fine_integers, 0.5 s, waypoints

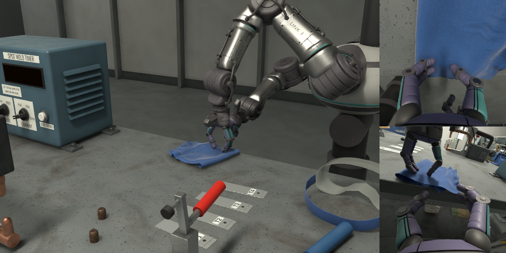R 312 206 888, 7 99 -14, 94 -2 33, 40, tips 0 -26 96, 8 25 97, -8 26 97. L 268 284 880, 0 0 -100, 100 -9 0, 21, tips 0 16 96, 8 -16 97, -8 -15 97. Camera -191 1132 1272, 51 -79 -33, -84 -54 -2
31158,20598,88827,-11785,-15567,-14127,4032,0,-2622,9567,760,2520,9673,-760,2560,9696,26754,28429,87978,23131,21227,-1,2052,0,1631,9574,760,-1571,9663,-760,-1532,9658

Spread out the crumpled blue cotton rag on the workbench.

31159,20597,88825,-11785,-15567,-14128,4101,0,-2556,9566,760,2518,9674,-760,2603,9699,26780,29385,87438,23128,21228,1,2091,0,1639,9572,760,-1645,9615,-760,-1523,9662
